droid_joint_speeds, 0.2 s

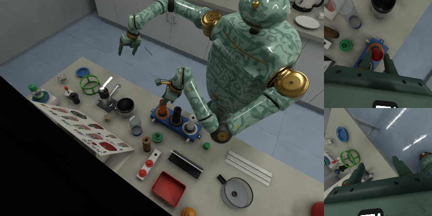R joints 76 83 -67 110 98 -93 -33, 482 -480 179, 33 -15 -93, -94 0 -33, 80. L joints 62 1 -58 105 91 -134 -93, 451 -74 163, 27 -26 -93, -64 -77 3, 34. Torso joints 286. Base. Camera 743 398 898, -29 -48 -82, -88 48 3

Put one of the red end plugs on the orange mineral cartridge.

[0.00, 0.00, 0.00, 0.00, 0.00, 0.00, 0.00, 0.27, 0.07, 0.02, 0.00, 0.03, 0.12, -0.05, 0.08, 0.69, 0.000, 0.000, 0.000, 0.00]
